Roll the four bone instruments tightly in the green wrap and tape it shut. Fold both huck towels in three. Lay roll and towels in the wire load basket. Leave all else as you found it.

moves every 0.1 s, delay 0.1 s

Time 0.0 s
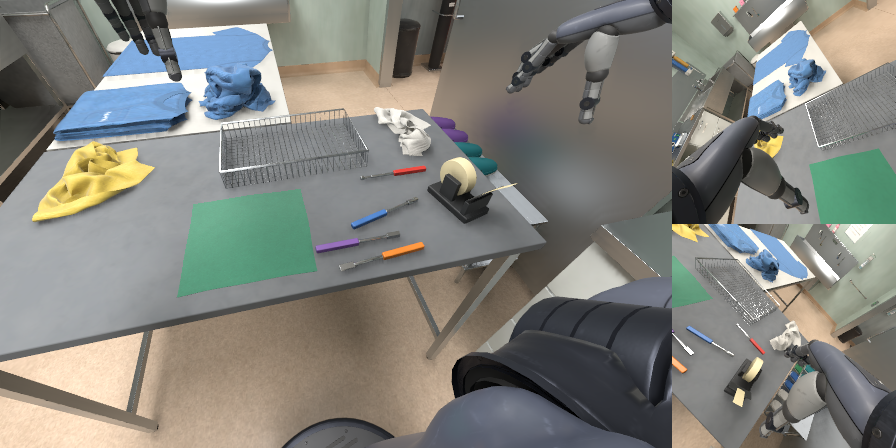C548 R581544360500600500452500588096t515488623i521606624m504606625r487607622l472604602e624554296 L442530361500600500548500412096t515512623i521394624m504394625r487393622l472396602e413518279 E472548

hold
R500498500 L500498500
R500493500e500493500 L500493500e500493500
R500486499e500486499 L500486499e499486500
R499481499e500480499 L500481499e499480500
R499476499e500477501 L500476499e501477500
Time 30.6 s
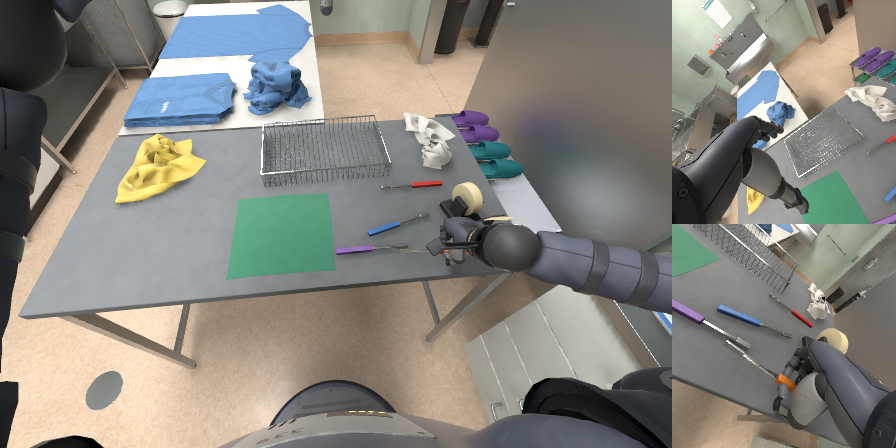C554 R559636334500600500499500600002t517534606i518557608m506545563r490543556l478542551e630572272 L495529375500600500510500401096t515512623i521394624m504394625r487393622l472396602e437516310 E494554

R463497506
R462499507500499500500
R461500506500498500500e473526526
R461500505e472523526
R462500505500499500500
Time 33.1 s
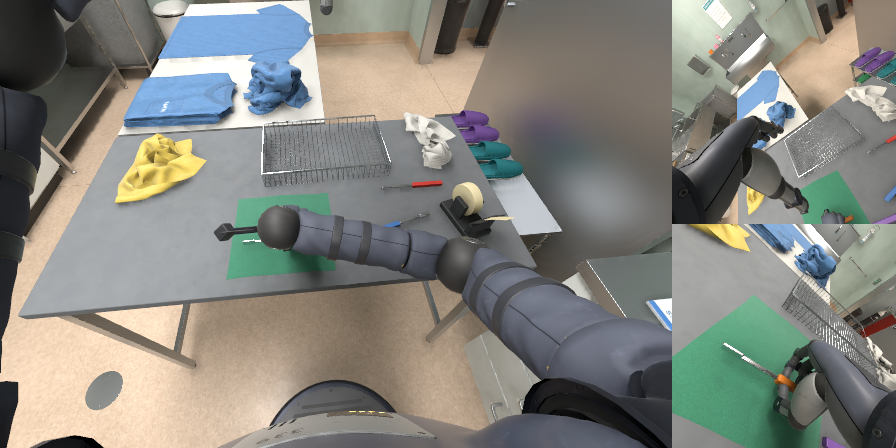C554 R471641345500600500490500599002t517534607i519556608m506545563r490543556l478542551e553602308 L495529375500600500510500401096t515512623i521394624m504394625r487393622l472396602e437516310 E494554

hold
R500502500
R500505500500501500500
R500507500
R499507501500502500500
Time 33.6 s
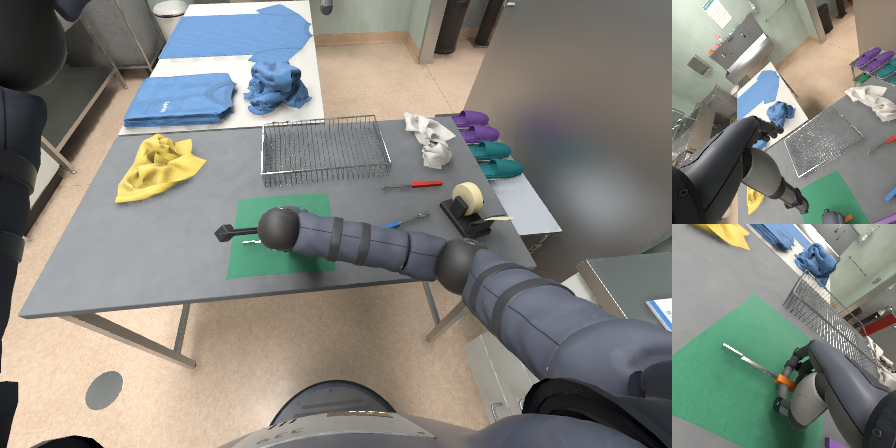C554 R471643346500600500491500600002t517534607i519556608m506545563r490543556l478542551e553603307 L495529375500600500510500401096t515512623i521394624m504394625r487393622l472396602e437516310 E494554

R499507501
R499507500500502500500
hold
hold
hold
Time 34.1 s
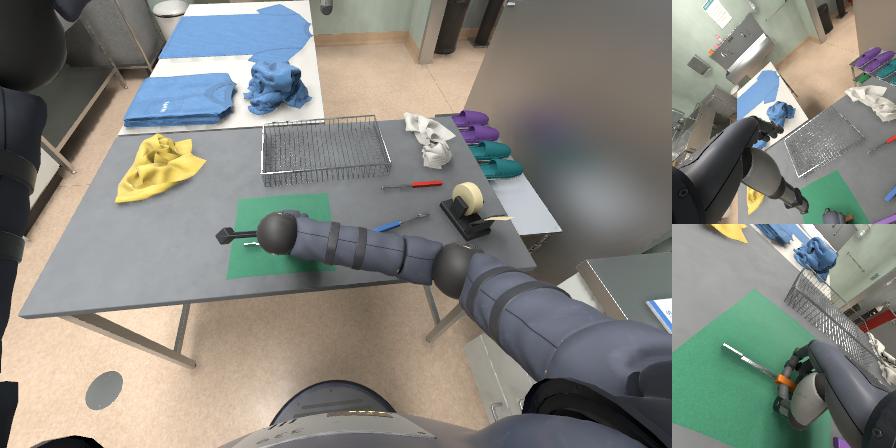C554 R470646346500600500494500600002t517534607i519556608m506545563r490543556l478542551e552604306 L495529375500600500511500401096t515512623i521394624m504394625r487393622l472396602e437516310 E494554

hold
R500500500t501504498i500494496
Rt500501500i500498499
Rt500499500i500501500
Rt500498500i501502500
Rt500496500i500503500
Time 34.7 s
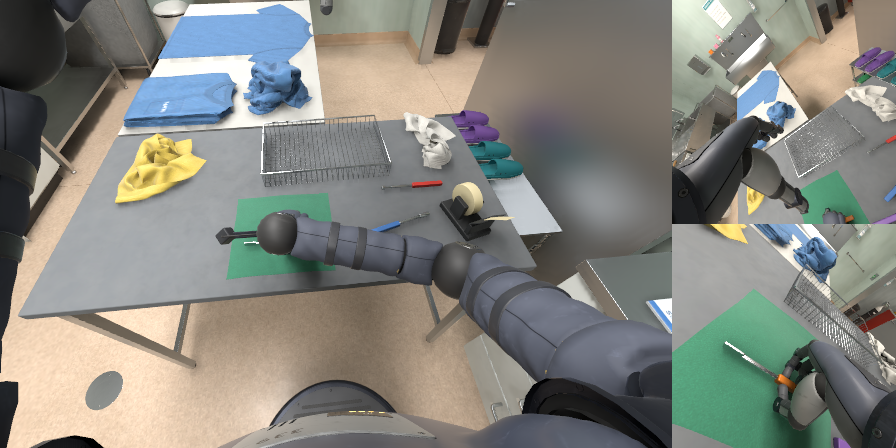C554 R470646346500600500494500600004t517533607i519558609m506545563r490543556l478542551e552604306 L495529375500600500510500401096t515512623i521394624m504394625r487393622l472396602e437516310 E494554

Rt500495500i500504500
Rt500494500i499508500m500499505r500498503l501498502
Rt500497499i499507499m500498507r500497504l500499503
Rm500499509r500499505l501498506
Rt500501500r500499503l500500504
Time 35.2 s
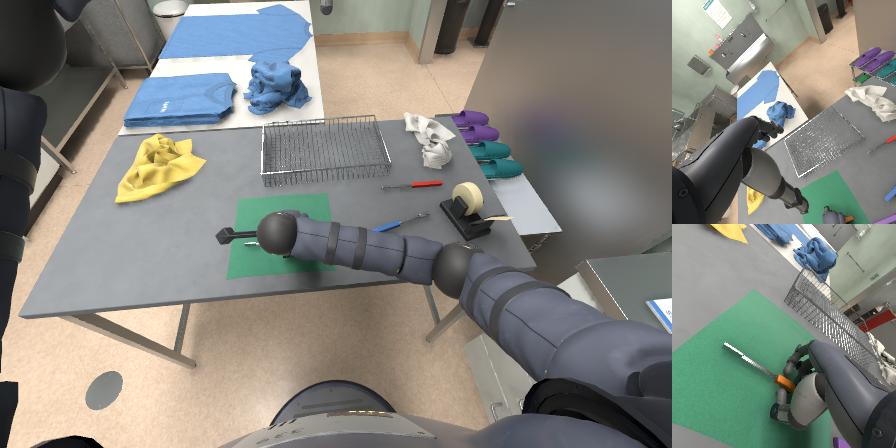C554 R470646346500600500493500600013t517526606i518566608m506543568r490541559l478540553e552604306 L495529375500600500510500401096t515512623i521394624m504394625r487393622l472396602e437516310 E494554

Ri499500500m500501504r500500502l500500502
Rr500500502l500500502
Rr500500502
Rm500500501r500500502
Rr500500502l500500501
R501498500r500500502
R501489500r500500502l501500501
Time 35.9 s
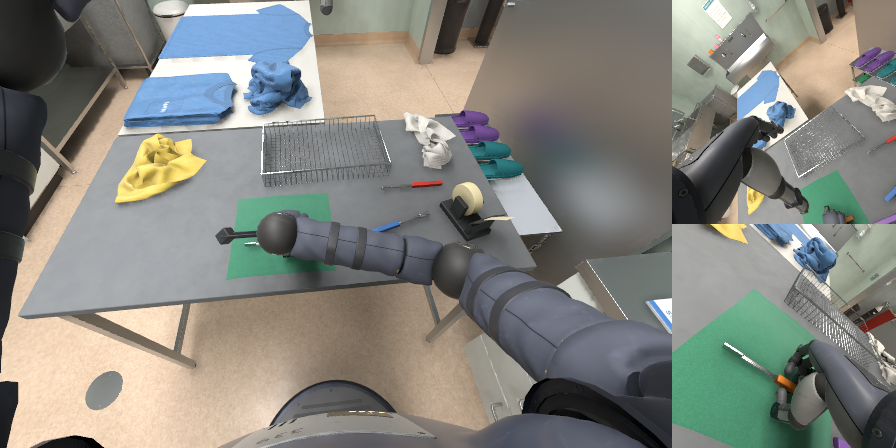C554 R470646346500600500493500600013t517527607i517567608m507544574r490541564l478540558e552604306 L495529375500600500510500401096t515512623i521394624m504394625r487393622l472396602e437516310 E494554

R501479500
R506474499
R515475498500499500500l500499501
R528483497e528495503
R539493496500499500500e539497499
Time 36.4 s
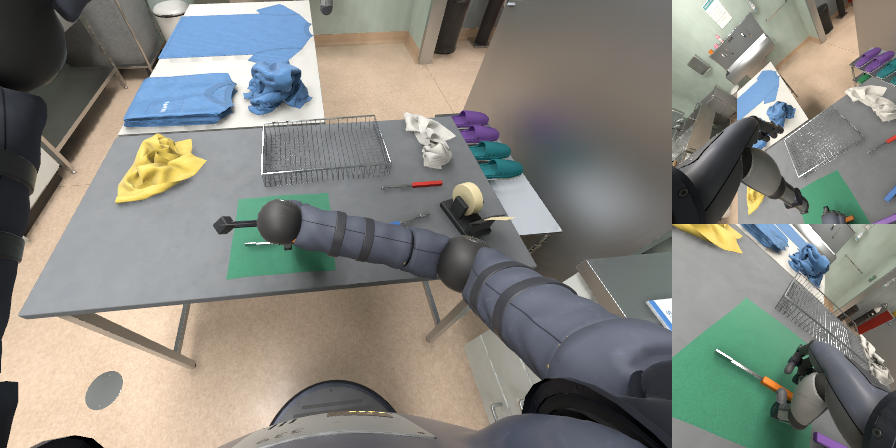C554 R475635346500600500493500600013t517527607i517567608m507544574r490541566l479539560e559601309 L495529375500600500510500401096t515512623i521394624m504394625r487393622l472396602e438516310 E494554

R544499495500499500500e544500495
R545501495500499500500e545500491
R545501495e545497489
R544500495499499500500
R544500495500498500500
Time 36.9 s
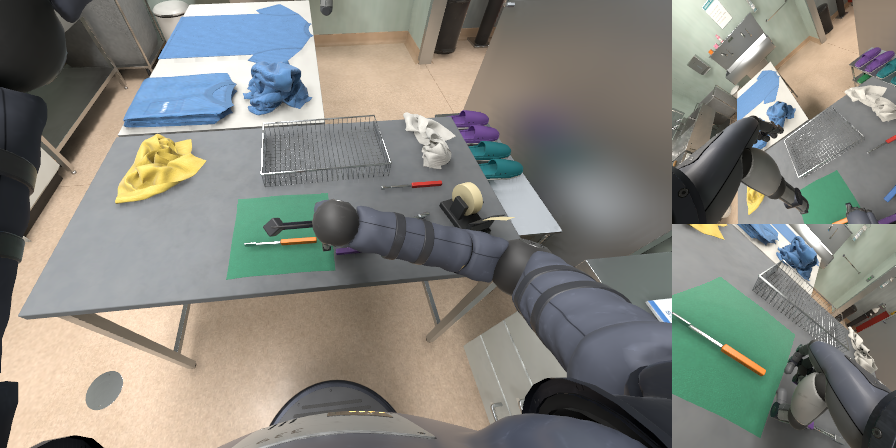C554 R499634343500600500491500600013t517527607i517567608m507544574r490541566l479539560e583600304 L495529375500600500510500401096t515512623i521394624m504394625r487393622l472396602e437516310 E494554

R543501495
R537503496
R528508497499499500500
R516512499
R505515500
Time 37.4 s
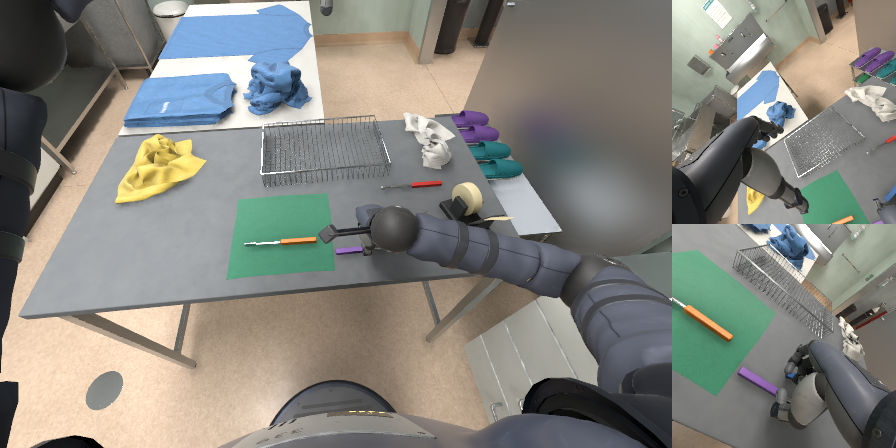C554 R518637341499600500489500599013t517527607i517567608m507544574r490541566l479539560e600597295 L495529375500600500510500401096t515512623i521394624m504394625r487393622l472396602e437516310 E494554

R500511500
hold
hold
hold
R499503500e500498502
R499507500
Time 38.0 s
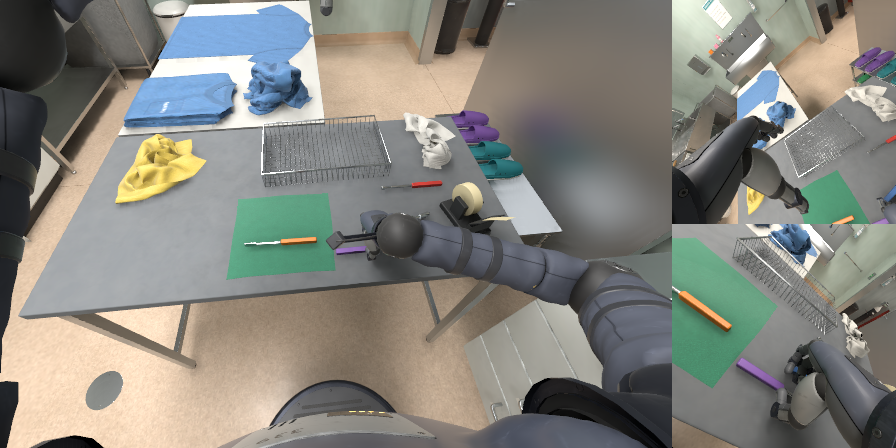C554 R519640341500600500489500599013t517527607i517567608m507544574r490541566l479539560e600597295 L495529375500600500511500401096t515512623i521394624m504394625r487393622l472396602e437516310 E494554

R500509500
R500510500
R500509500
R499508500
R499505500
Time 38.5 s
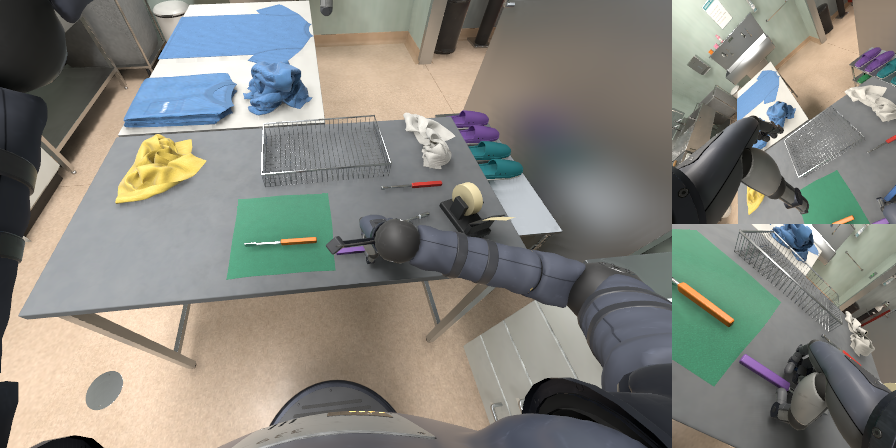C554 R519645341500600500489500599013t517527607i517567608m507544574r490541566l479539560e600599294 L495529375500600500510500401096t515512623i521394624m504394625r487393622l472396602e437516310 E494554

hold
hold
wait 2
R500501500
hold
R500501500
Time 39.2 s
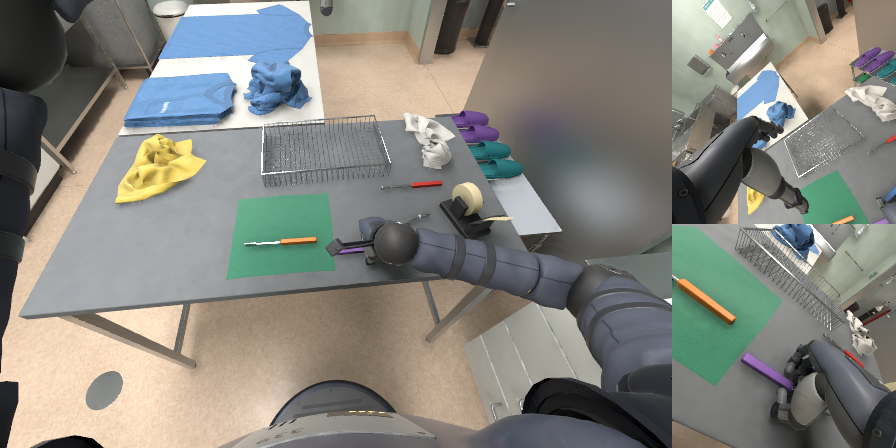C554 R518646341500600500489500599013t517527607i517567608m507544574r490541566l479539560e600599293 L495529375500600500510500401096t515512623i521394624m504394625r487393622l472396602e437516310 E494554

R500501500
hold
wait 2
Rt500505500i500495500
hold
Ri500495500
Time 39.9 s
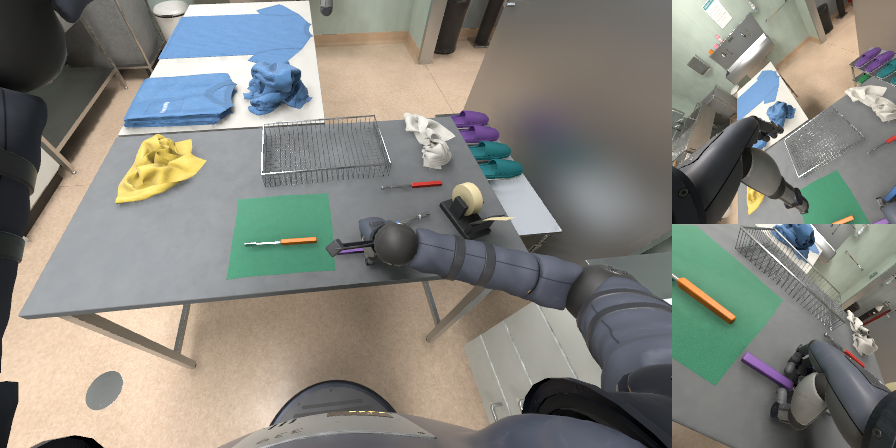C554 R518647341500600500489500599010t517530607i518564608m507544574r490541566l479539560e600599293 L495529375500600500511500401096t515512623i521394624m504394625r487393622l472396602e437516310 E494554

Ri500495500
Rt500501500i501495500
Rt500502500i501495500
Rt500499499i500499499
R500501499t500501498i500498498m500500499r500500499l500500499
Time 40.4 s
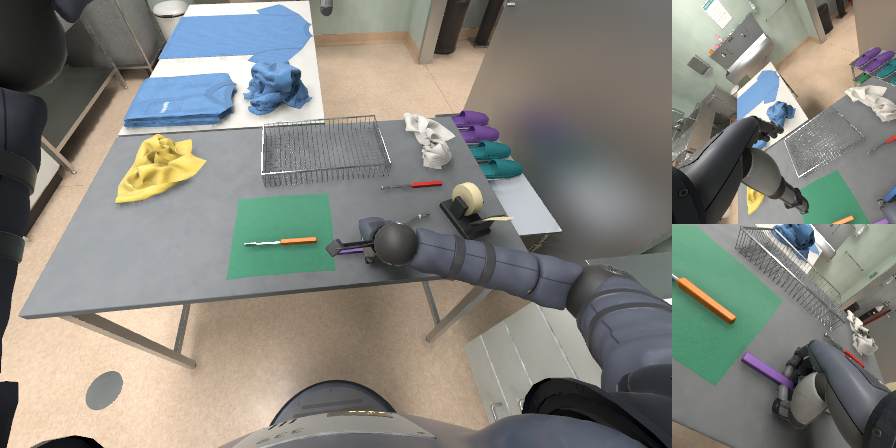C554 R518647341500600500489500599004t517532607i519558609m507544574r490541566l479539560e600599293 L495529375500600500510500401096t515512623i521394624m504394625r487393622l472396602e437516310 E494554

Rt501504497i501496497m500500497r500500497l501500497
Rt501506497i501495497
R500500500i501494497m500500497r500500497l501501497
R500501500t500505498m500500497r500500497l501500497
Rm500500497
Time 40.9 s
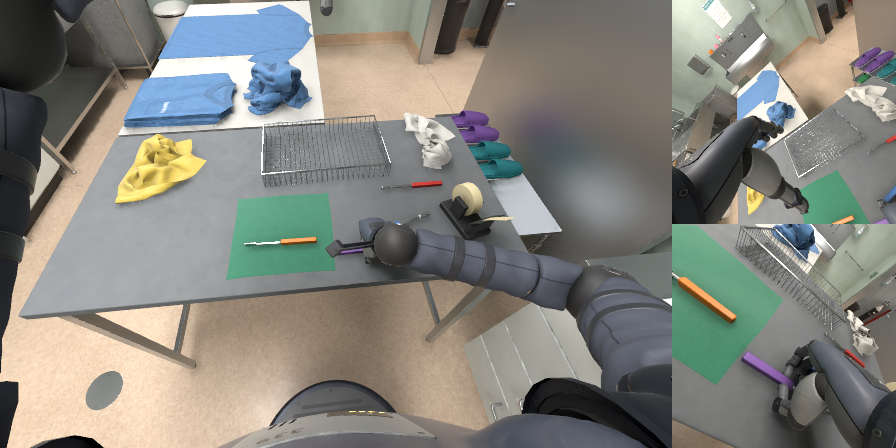C554 R518647341500600500489500599003t518533606i518559607m507544571r490540562l479539556e600599293 L495529375500600500510500401096t515512623i521394624m504394625r487393622l472396602e437516310 E494554

R500502500m500500497r500500497l500500498
hold
R500501500m500500497r500501497l500500498
hold
Rm500500497l500501498
Rm500501497r499501498
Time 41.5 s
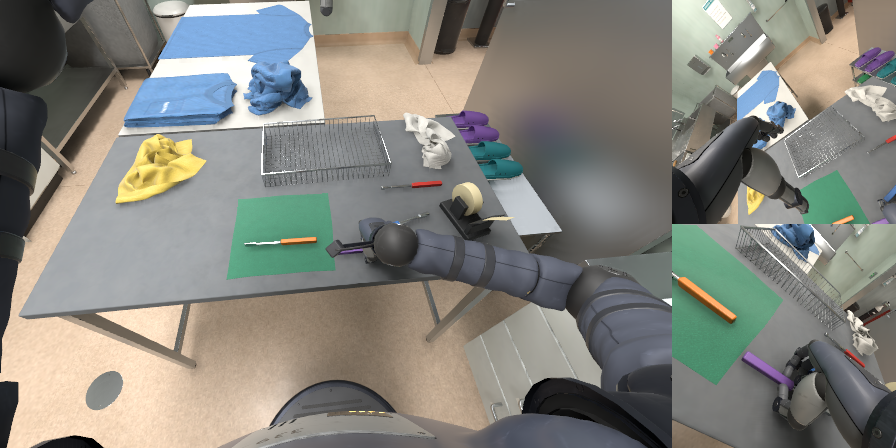C554 R518647341500600500489500599003t518533606i518559607m507544565r491541558l479539553e600599293 L495529375500600500510500401096t515512623i521394624m504394625r487393622l472396602e437516310 E494554

hold
hold
R500498500r500502499l500501499
R500495500
R500492500
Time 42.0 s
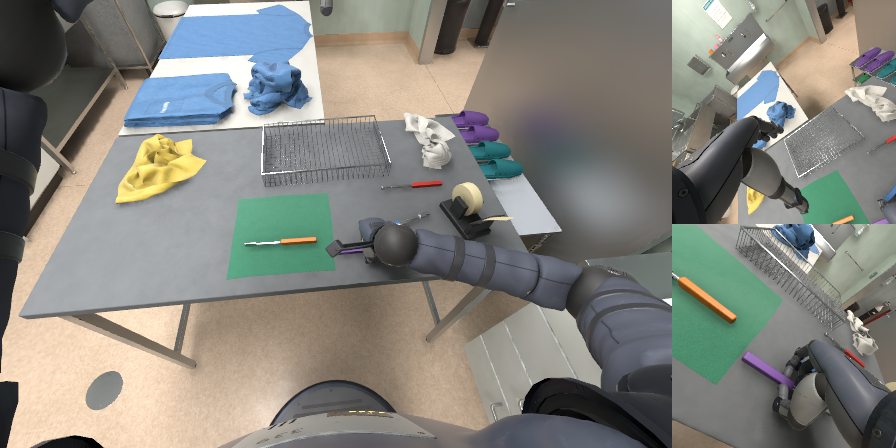C554 R518647341500600500489500599003t518534606i518559608m507545563r490543556l478541551e600599293 L495529375500600500511500401096t515512623i521394624m504394625r487393622l472396602e437516310 E494554

R500491500500501500500
R499491500
R499492500
R500495500
R500498500
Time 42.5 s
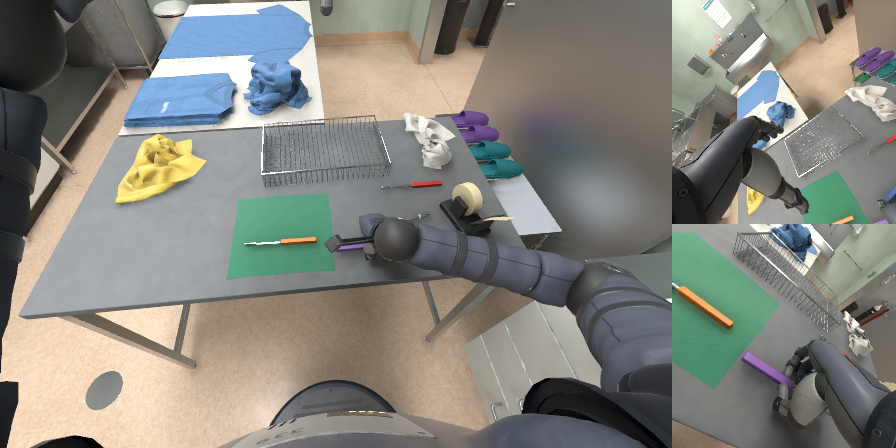C554 R518642341500600500490500599003t518534606i518559608m507545563r490543556l478541551e599598294 L495529375500600500511500401096t515512623i521394624m504394625r487393622l472396602e437516310 E494554

hold
hold
R497492502
R492485505
R484484507499500499500
R476487508497500499500
